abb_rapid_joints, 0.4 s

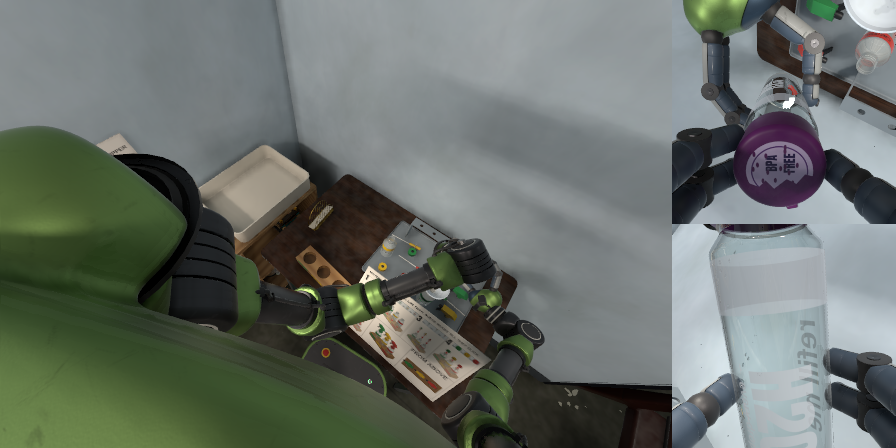R joints 24 5 66 79 -85 -61, 586 -204 291, 78 56 27, 29 -71 65, 49, tips 0 -34 145, 12 32 146, -12 32 146. L joints -45 16 101 -31 -101 -43, 535 -149 369, 53 -46 -72, 14 88 -46, 43, tips 0 29 144, 12 -32 146, -12 -31 146. Torso joints 803. Base. Camera 93 32 1043, 45 26 -86, 50 -87 0
T_ROB_R: MoveAbsJ [24.2,5.2,65.9,78.9,-85.1,-61.5], vmax, fine, tool0;
T_ROB_R: g_MoveTo 48.6;
T_ROB_R: Set_thumb [0.0,-33.8,144.7];
T_ROB_R: Set_index [11.5,31.8,146.2];
T_ROB_R: Set_middle [-11.5,32.0,146.0];
T_ROB_L: MoveAbsJ [-45.4,15.8,100.5,-30.8,-101.5,-43.0], vmax, fine, tool0;
T_ROB_L: g_MoveTo 42.7;
T_ROB_L: Set_thumb [0.0,28.7,144.3];
T_ROB_L: Set_index [11.5,-31.5,146.2];
T_ROB_L: Set_middle [-11.5,-30.6,146.3];
Set_torso [802.8];
Set_base [0.0,0.0,0.0];

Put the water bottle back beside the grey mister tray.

T_ROB_R: MoveAbsJ [24.2,5.2,66.0,78.8,-85.1,-61.5], vmax, fine, tool0;
T_ROB_R: g_MoveTo 34.0;
T_ROB_R: Set_thumb [0.0,-4.7,135.5];
T_ROB_R: Set_index [11.5,10.9,140.1];
T_ROB_R: Set_middle [-11.5,9.2,140.2];
T_ROB_L: MoveAbsJ [-46.4,14.3,101.2,-36.0,-96.2,-51.1], vmax, fine, tool0;
T_ROB_L: g_MoveTo 28.2;
T_ROB_L: Set_thumb [0.0,2.6,134.3];
T_ROB_L: Set_index [11.5,-7.6,139.3];
T_ROB_L: Set_middle [-11.5,-7.8,139.5];
